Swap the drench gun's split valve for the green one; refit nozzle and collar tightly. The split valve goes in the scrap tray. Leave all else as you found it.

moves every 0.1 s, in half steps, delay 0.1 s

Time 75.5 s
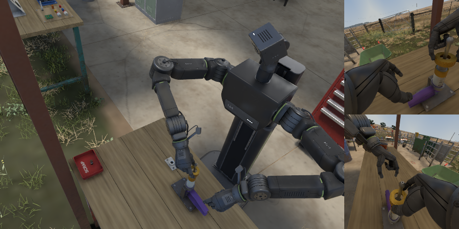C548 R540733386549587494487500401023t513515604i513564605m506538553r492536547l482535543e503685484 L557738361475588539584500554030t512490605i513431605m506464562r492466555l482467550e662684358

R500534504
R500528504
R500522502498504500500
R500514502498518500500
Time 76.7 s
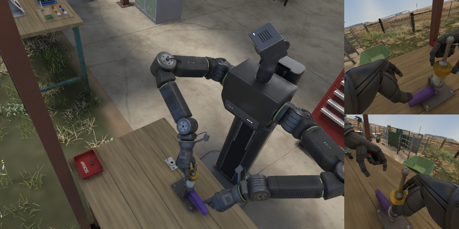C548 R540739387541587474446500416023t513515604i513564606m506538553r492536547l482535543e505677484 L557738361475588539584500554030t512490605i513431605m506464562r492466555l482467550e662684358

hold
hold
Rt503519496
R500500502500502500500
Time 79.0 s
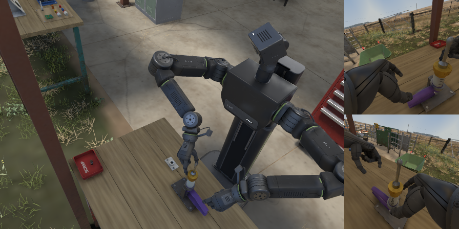C548 R541739395538587468436500423034t513509604i510576605m506537558r492534551l481535546e503680489 L557738361475589539584500554030t512490605i513431605m506464562r492466555l482467550e662684358

R464500504500494500500i504484500
R436500467i504485500
R419500431r500501501
R439500409500496500500i500504500m500500502r500500502l500500501
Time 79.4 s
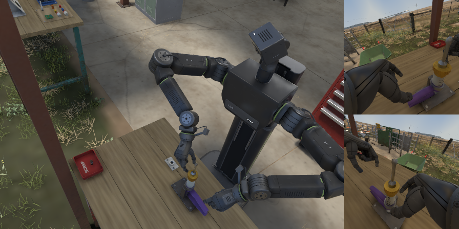C548 R537739394538587469438500422027t513509604i514561605m506537558r492534551l481535546e502679492 L557738361475588539584500554030t512490605i513431605m506464562r492466555l482467550e662683358

R473498408i499508500m500500503r500500503l501498503e527494428
R499496444m500500503r500499502e521492448
R514496484498498500500m500500502r500500502l501499503
R520498512498498500500t504504501
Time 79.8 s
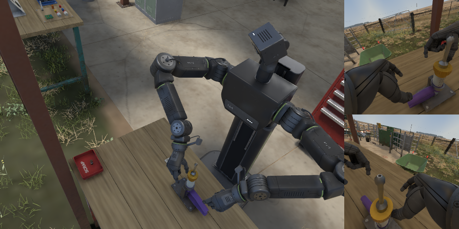C548 R531739383539587471439501421033t508506604i513568605m506537561r492533554l482533548e505678483 L557738361475589539584500554030t512490605i513431605m506464562r492466555l482467550e662683358

R528500520498498500500t507505501i500501501m500500501l500500501
R536500516t508503501
R542500509500498500500t509500500
R546500497500498500500t510500501
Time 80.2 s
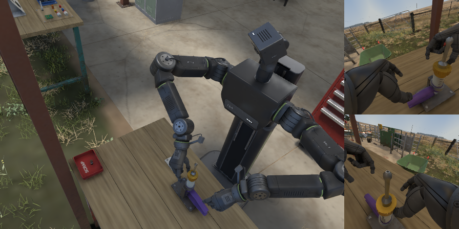C548 R534739385540587470440500420030t507510604i513569606m505537562r492534555l482533550e505678484 L557738362475589539584500554030t512490605i513431605m506464562r492466555l482467550e662683358

R546500489t512501501
R544500503500498500500t512504501
R538500522t511508500
R520498534t506509500
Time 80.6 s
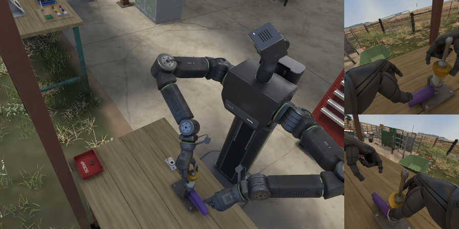C548 R540739385540587471441500419033t516507605i513569606m505537562r492534555l482533550e506678481 L557738361475588539584500554030t512490605i513431605m506464562r492466555l482467550e662683358

R498498538500498500500t498503500
R486498538t494499500
R487500540t494498500
R495500542500498500500i499494500
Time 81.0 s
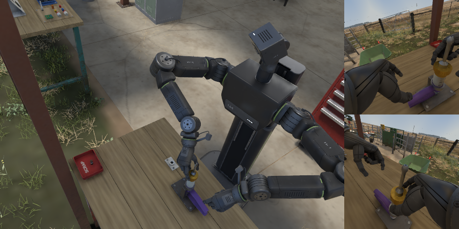C548 R541739389540587471442500418031t515511605i513574606m505537562r492534555l482533550e504679485 L557738361475588539584500554030t512490605i513431605m506464562r492466555l482467550e662683358

R507500542t498499500i499492500
R520498538500496500500i500489500
R524498530i501488500
R498500520i503487500e498494514
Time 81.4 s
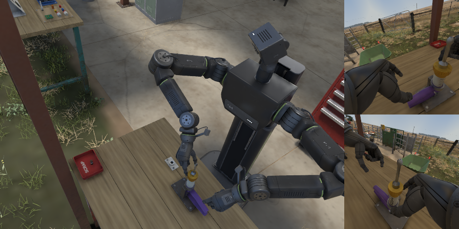C548 R541739396540587471442500418033t513510605i510576605m505537562r492534555l482533550e502679491 L557738361475589539584500554030t512490605i513431605m506464562r492466555l482467550e662683358

R464500502500494500500i504485499e500486514
R438500463i504485499
R425500425i502494500r500500501
R449498403500496500500i499504501
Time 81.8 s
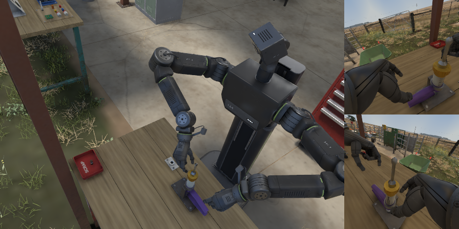C548 R534740392541587473444500417026t513510605i514561604m505537562r492534555l482533550e503677490 L557738361475588539584500554030t512490605i513431605m506464562r492466555l482467550e662683358

R481498406i499507501
R503498442498496500500
R514498484i500503500
R520498514
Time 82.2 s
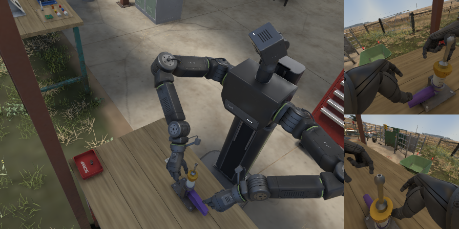C548 R531740382542587474446500416032t508507604i513567605m505537562r492534556l482533550e506676482 L557738361475589539584500554030t512490605i513431605m506464562r492466555l482467550e662683358

R528500524498498500500t507503500i500501500
R536500520
R542500513500498500500t509499500
R544500499t510499500e508496484
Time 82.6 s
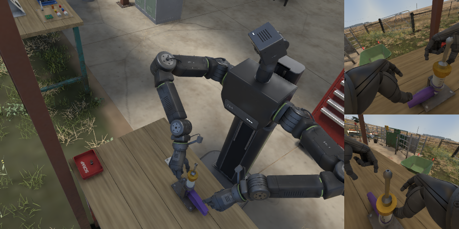C548 R534740384542587474447500415029t507511604i513568605m505537562r492534556l482533550e505677483 L557738361475589539584500554030t512490605i513431605m506464562r492466555l482467550e662683358

R546498493500498500500t511501501e510498478
R544498505t512504501e504500490
R538498526t511508501e496502508
R516500536500498500500t507509500
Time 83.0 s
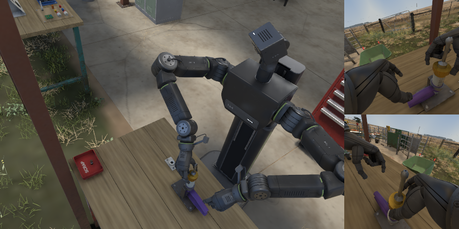C548 R541740384542587474448500414033t516506604i513568605m505537562r492534556l482533550e506677481 L557738361475588539584500554030t512490605i513431605m506464562r492466555l482467550e662683358

R496500538t498503500
R484498538t494499500
R482500538500498500500t494498500
R493500542t496498500i499494500
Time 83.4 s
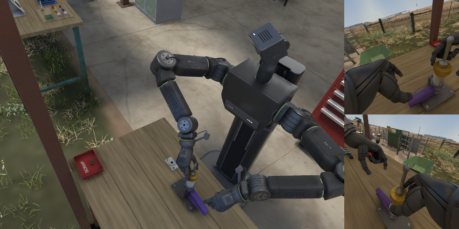C548 R541740389542587474449500414031t515511605i513574605m505537562r492534556l482533550e505677485 L557738361475588539584500554030t512490605i513431605m506464562r492466555l482467550e662683358

R503500542500498500500t498499500i499492500
R517500540i500490500
R522500532500496500500i502488500
R496500518i503487501
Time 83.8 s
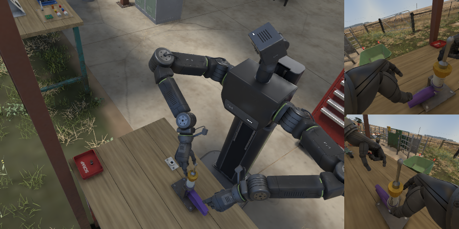C548 R540740395542587474449499414034t513510605i510576605m505537562r492534556l482533550e503677491 L557738361475589539584500554030t512490605i513431605m506464562r492466555l482467550e662683358

R468500504500494498500i504486501
R462500498i504485500
R470500498500496500500i502492499
Ri500503500
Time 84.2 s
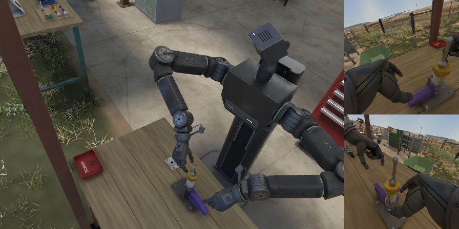C548 R537740396543587475451500413027t513510605i514561605m505537562r492534556l482533550e502677493 L557738361475588539584500554030t512490605i513431605m506464562r492466555l482467550e662683358

Ri499507501
R498498502i499507501
Ri499504500
R498498496
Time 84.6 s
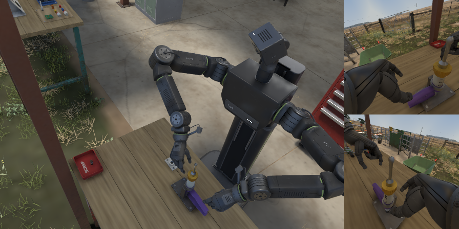C548 R535740396543587476452499413029t513510605i513568606m505537562r492534556l482533550e503676494 L557738361475588539584500554030t512490605i513431605m506464562r492466555l482467550e662683358

R480500462502500500500e515486460
R463500424e527482430
R475498402500498500500e535486412
R497496406
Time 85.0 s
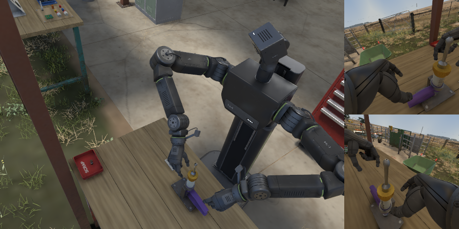C548 R532740390543587477452501412030t513510605i512569605m505537562r492534556l482533550e504674490 L557738361475589539584500554030t512490605i513431605m506464562r492466555l482467550e662683358

R511496444498498500500
R516496486
R518498514498498500500t504503500
R524500524t506504501
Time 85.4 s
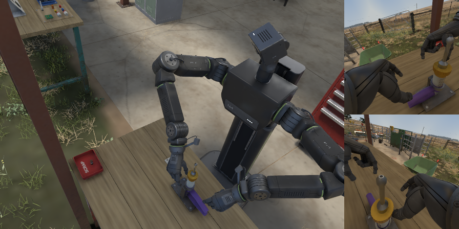C548 R532739381544587477453500412032t507508604i512569605m505537562r492534556l482533550e508674480 L557738361475589539584500554030t512490605i513431605m506464562r492466555l482467550e662683358

R532500524500498500500t508502501
R540500517t509500501
R544500505t510500501
R546500497500498500500t511501500
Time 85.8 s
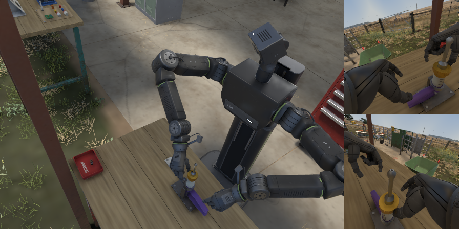C548 R536739385544587478454500411031t507509604i512569605m505537562r492534556l482533550e507673482 L557738362475589539584500554030t512490605i513431605m506464562r492466555l482467550e662684358

R542500509t512504500
R536500528t511507500
R514500538t507508500
R494500538t499503500e490494528
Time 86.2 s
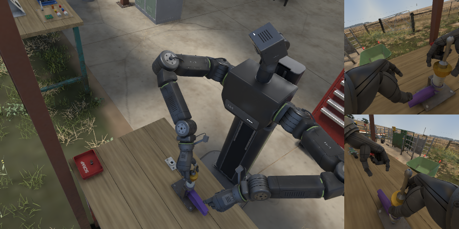C548 R542740386544587478455500411029t519511604i512569605m505537562r492534556l482533550e507674482 L557738361475588539584500554030t512490605i513431605m506464562r492466555l482467550e662684358

R482500536500498500500t494500500e492492526
R480500536t494498500
R489498540t496498500i500494500
R501498542500498500500t498499500i500492500
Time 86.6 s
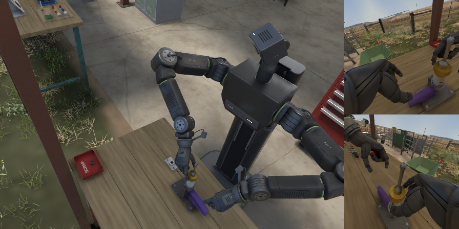C548 R539740391544587478455500410033t514510604i512576605m505537562r492534556l482533550e505673487 L557738361475588539584500554030t512490605i513431605m506464562r492466555l482467550e662683358

R515498542i501489500
R520500534500496500500i501488500
R496500520i503486500
R464500496500494500500i504485500e502494502
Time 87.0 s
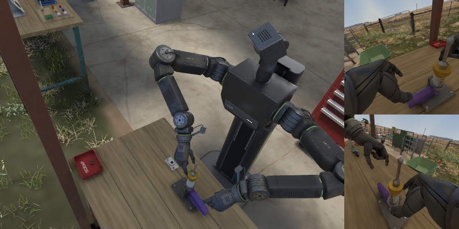C548 R539740396543587478455500411034t513510604i510576605m505537562r492534556l482533550e504673491 L556738361475589539584500554030t512490605i513431605m506464562r492466555l482467550e662683358

R443500453i504485500e508502472
R439500413i502495500
R463500396500498500500i499505500
R495500404498498498500i499507501
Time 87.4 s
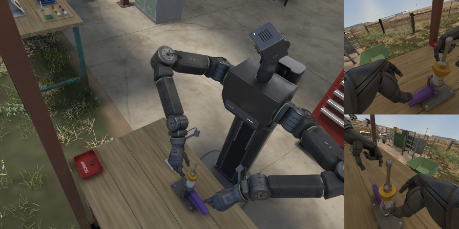C548 R532740389544587480458500409026t513510604i514561605m505537562r492534556l482533550e505673489 L557738361475589539584500554030t512490605i513431605m506464562r492466555l482467550e662683358

R513498446498498500500i499506500
R518496488498498500500
R520498516498498500500
R524500526t506503500e502484508
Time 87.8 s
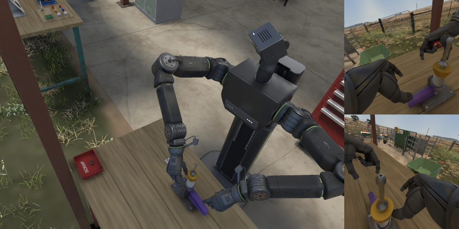C548 R532740381545587480459500409029t507510604i513568605m505537562r492534556l482533550e507675480 L557738361475589539584500554030t512490605i513431605m506464562r492466555l482467550e662683358

R532500524500498500500t508501501
R538500520t509499501
R544500507500498500500t510499501
R546500499t512501501
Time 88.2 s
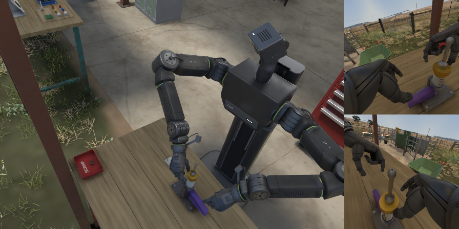C548 R536740384545587481460500408031t507508604i513568605m505537562r492534556l482533550e507673481 L557738361475589539584500554030t512490605i513431605m506464562r492466555l482467550e662683358

R542500511t512504501
R534498530t510508500
R512498538500498500500t506509500
R490498538t498503500
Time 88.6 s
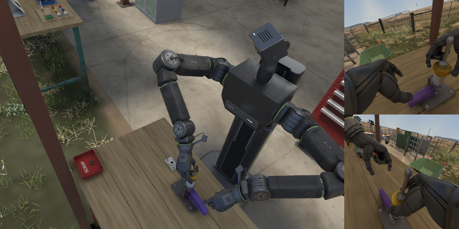C548 R542740386545587481461500408029t519510605i513568605m505537562r492534556l482533550e508673481 L557738361475588539584500554030t512490605i513431605m506464562r492466555l482467550e662683358

R480498536t494499500
R478500536500498500500t494498500
R487500540500498500500t496498500i499494501e490494532
R499500544i499492501e492494530
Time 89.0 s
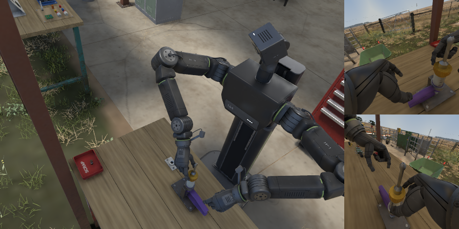C548 R539740390545587481462500408032t514511605i513575605m505537562r492534556l482533550e506672486 L557738361475588539584500554030t512490605i513431605m506464562r492466555l482467550e662683358

R513500542500498500500i500490501
R518502536i502488500
R494502518500496500500i503486500
R466502492i504484500e496510500
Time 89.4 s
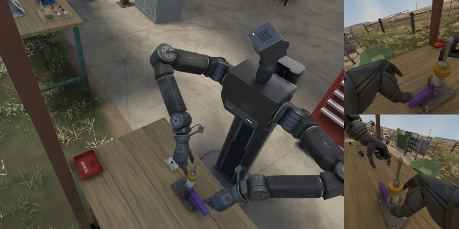C548 R538740396545587481462499408033t513510605i510574605m505537562r492534556l482533550e504672491 L556738361475589539584500554030t512490605i513431605m506464562r492466555l482467550e662683358

R447502449i504485500e500526470
R445500411i502497500e505546438
R471500396500496500500i500505500e515544420
R501500406i499507501
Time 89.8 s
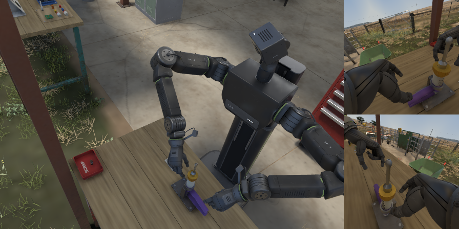C548 R531740386545587482464500407027t513510605i514563605m505537562r492534556l482533550e505676485 L557738361475589539584500554030t512490605i513431605m506464562r492466555l482467550e662683358

R517498446i499505500
R518496488498498500500i499503500
R518498518
R522500528t506503500
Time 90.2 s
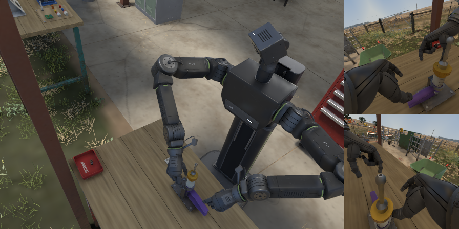C548 R532740380546587483465500406031t507509604i513568605m505537562r492534556l482533550e507677479 L557738361475589539584500554030t512490605i513431605m506464562r492466555l482467550e662683358

R530502526500498500500t507501500
R538500522t508499500
R544500509t509500501
R546498503t511501501
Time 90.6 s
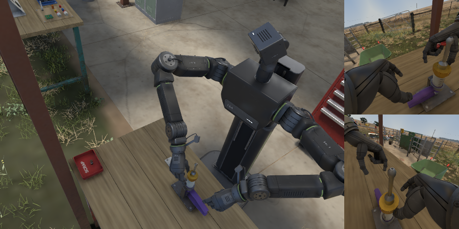C548 R537740384546587484466500406033t507507604i513569605m505537562r492534556l482533550e507674481 L557738362475589539584500554030t512490605i513431605m506464562r492466555l482467550e662683358

R542500515500498500500t512504501e512476492
R532500534t511507500e504476510
R511500540t506508500e498482520
R488500536t498503500e492492526
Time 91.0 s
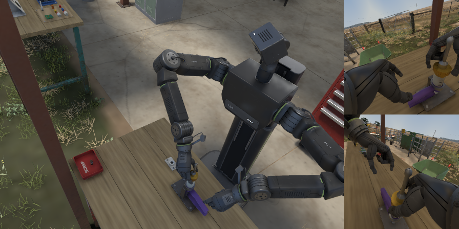C548 R542740387546587484467500405029t519511604i513569605m505537562r492534556l482533550e508670481 L557738361475588539584500554030t512490605i513431605m506464562r492466555l482467550e662683358

R478500534500498498500t494500500e488500528
R476498534t494498500i500497500e486506530
R485498540i500494500e484508536
R497500542500498500500i500492500e482514536
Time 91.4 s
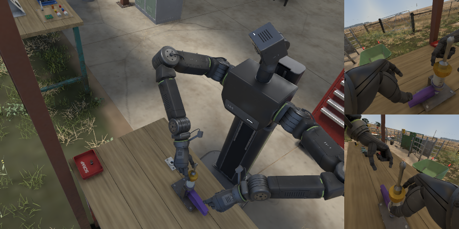C548 R539740390546587484468500405032t514511604i512575605m505537562r492534556l482533550e507670484 L557738361475588539584500554030t512490605i513431605m506464562r492466555l482467550e662683358

R511500542i500490500e484512532
R516500536500496500500i501488500e488512524
R492500518i503486500
R466500500500494500500i504483500
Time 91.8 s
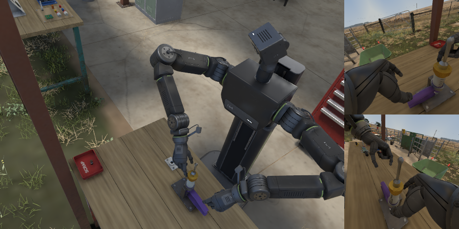C548 R538740395546587484468500405035t513510604i510578604m505537562r492534556l482533550e505671490 L557738361475588539584500554030t512490605i513431605m506464562r492466555l482467550e662683358

R462500492i504482500
Ri502492500
Ri500504501
Ri499508501
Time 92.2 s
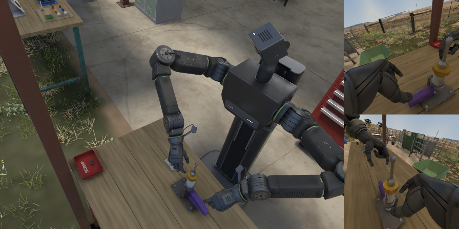C548 R534740395547587485470500405026t513510604i514560605m505537562r492534556l482533550e503675492 L557738361475588539584500554030t512490605i513431605m506464562r492466555l482467550e662683358

hold
hold
R496498472
R491498442
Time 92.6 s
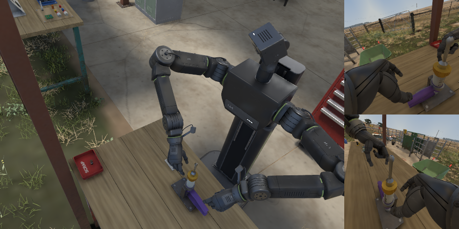C548 R533740395547587485470500404030t513510604i513568605m505537562r492534556l482533550e503675492 L557738361475588539584500554030t512490605i513431605m506464562r492466555l482467550e662684358

R497500422500498500500
R507500426500496500500
R519498456
R528498490498496500500
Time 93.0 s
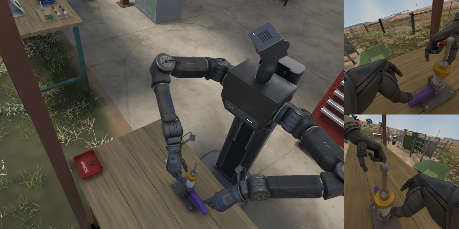C548 R533740383547587487472501404030t513510604i513568605m505537562r492534556l482533550e505680482 L557738361475588539584500554030t512490605i513431605m506464562r492466555l482467550e662683358

R536498512498496500500
R542498519498494500500e508478494
R540498525e506474502
R530498534500496500500t507502501
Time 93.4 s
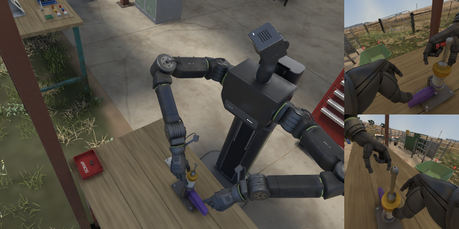C548 R537740384547587487474500403031t508508604i513568605m505537562r492534556l482533550e505679482 L557738362475589539584500554030t512490605i513431605m506464562r492466555l482467550e662683358

R508500538500496500500
R487500540500496500500
R479500540500494500500t499500500
R478500536
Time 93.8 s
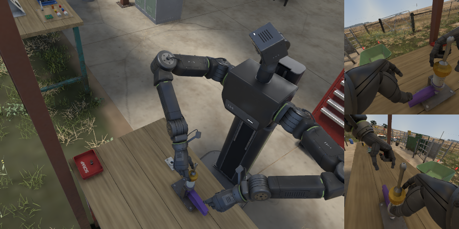C548 R538740390548587488477500403031t514511605i513573605m505537562r492534556l482533550e504677486 L557738361475588539584500554030t512490605i513431605m506464562r492466555l482467550e662683358

R470498502500494500500i500495500
R461498460500492500500i500494500
R473498434500492500500i500495500
R495500430500492500500i500499500
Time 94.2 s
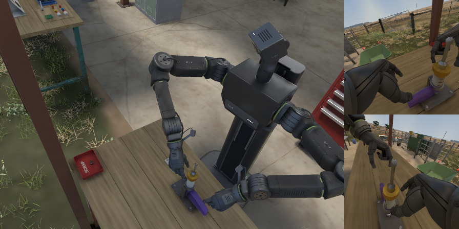C548 R534740389548587490480500402029t513510605i512568605m505537562r492534556l482533550e503681488 L557738362475589539584500554030t512490605i513431605m506464562r492466555l482467550e662683358

R515500460500492500500i500501500
R526498492
R534498516498494500500
R540498523e502482502
